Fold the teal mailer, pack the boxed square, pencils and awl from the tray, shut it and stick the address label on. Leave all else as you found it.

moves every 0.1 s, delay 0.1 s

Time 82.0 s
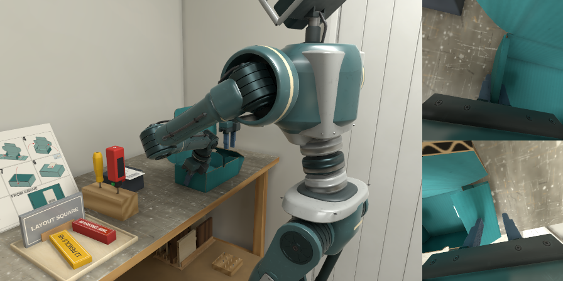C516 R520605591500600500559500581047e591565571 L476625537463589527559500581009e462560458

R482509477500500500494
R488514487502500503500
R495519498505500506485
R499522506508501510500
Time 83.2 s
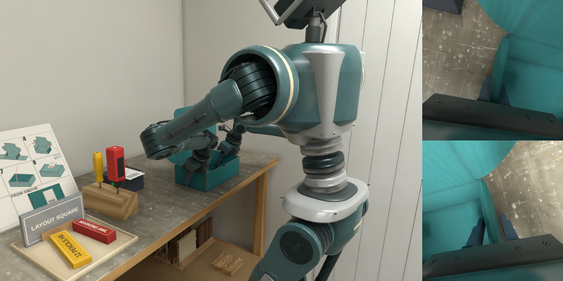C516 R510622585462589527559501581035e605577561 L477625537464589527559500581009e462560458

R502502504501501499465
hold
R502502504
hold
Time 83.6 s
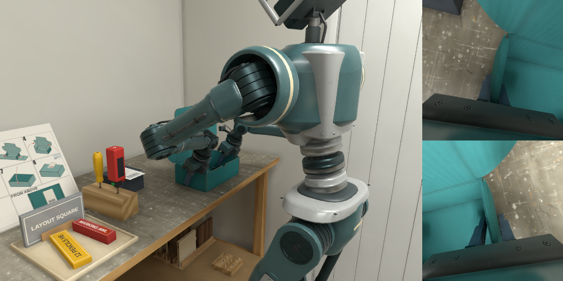C516 R510622585462588527559501581023e606577561 L477625538463589528559500580009e462560458

hold
R500501501500500500500
hold
hold
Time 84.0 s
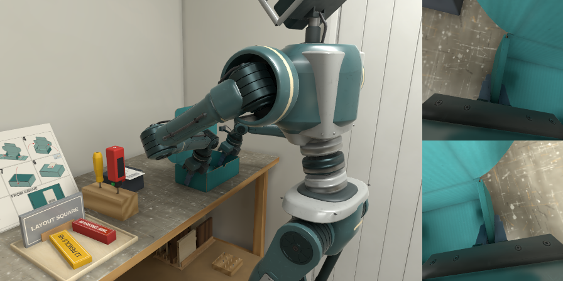C516 R511623586463588528559500581009e606577562 L477625538463589528559500581009e462560458

R499500500
hold
hold
hold
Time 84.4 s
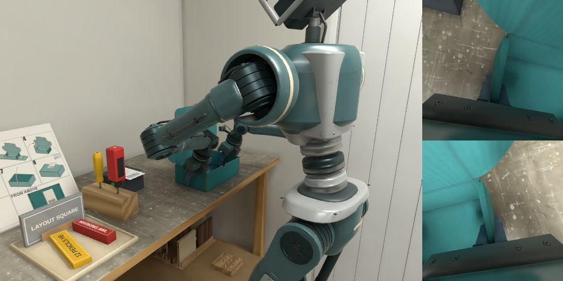C516 R511623586463588528559499581008e605577562 L477625538463589527559500581009e462560458

R499503500499500501509
R499507500
R500511500
R501516500500500500509
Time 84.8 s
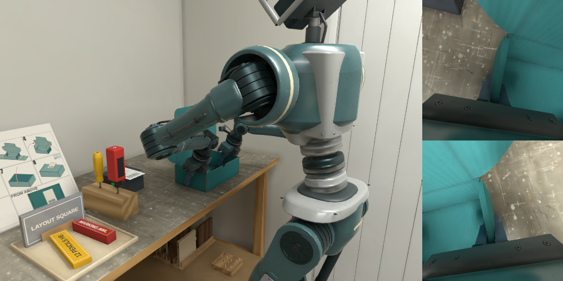C516 R510623586462588528559500581010e605577561 L477625537464589527559500581009e462560458

R501519499
R502522499
R501520500
R502519500
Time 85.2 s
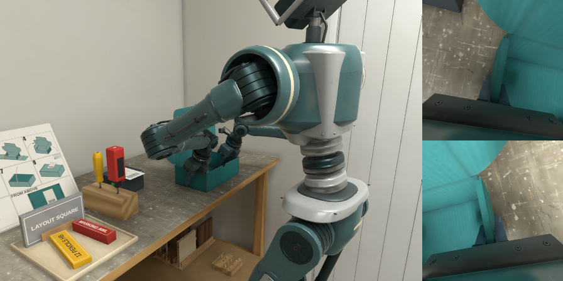C516 R510625586462588527559500581010e605577561 L477626537465590526558500581009e462560458

hold
hold
hold
hold
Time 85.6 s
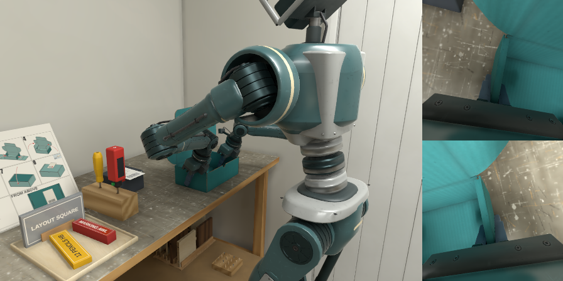C516 R510625586463589527559500581010e605577561 L477626537465590526558500581009e462560458

R501513500501501502516 L497499502502501503517
R501508500 L497498503
R500504500 L497499503
R500498500 L498497501
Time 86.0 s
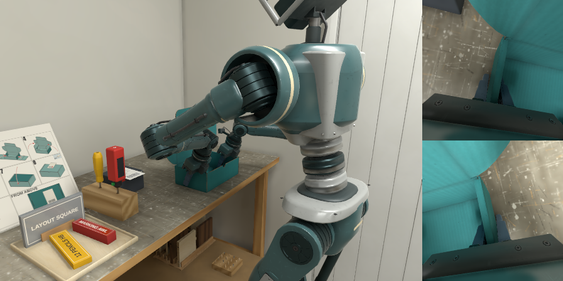C516 R510625586463589526559500581021e604577561 L477625537464589527559500581023e462560458

R501490499501500501500 L502482498499500499500
R502482499 L507465494496500495500
R505473496499500498500 L514454490492500489500e489479502
R509470493496500494500 L516454485489501485514e489478502
